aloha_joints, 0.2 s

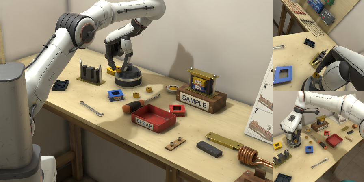R joints 41 48 49 1 110 -142, 640 -338 87, 2 -1 -100, 47 89 0, 9, tips 22 45 177, 22 87 178, 9 63 91, -14 59 81, -31 59 73. Torso joints 371. Base. Camera -1066 -262 799, 90 -8 -43, -8 -100 1
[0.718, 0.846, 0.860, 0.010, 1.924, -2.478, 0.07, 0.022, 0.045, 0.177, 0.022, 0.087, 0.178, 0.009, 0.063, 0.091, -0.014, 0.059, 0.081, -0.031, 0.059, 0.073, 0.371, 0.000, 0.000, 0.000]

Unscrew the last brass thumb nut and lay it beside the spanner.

[0.703, 0.974, 0.640, -0.160, 2.183, -2.675, 0.00, 0.023, 0.056, 0.174, 0.024, 0.075, 0.175, 0.009, 0.064, 0.089, -0.014, 0.060, 0.080, -0.031, 0.059, 0.072, 0.371, 0.000, 0.000, 0.000]
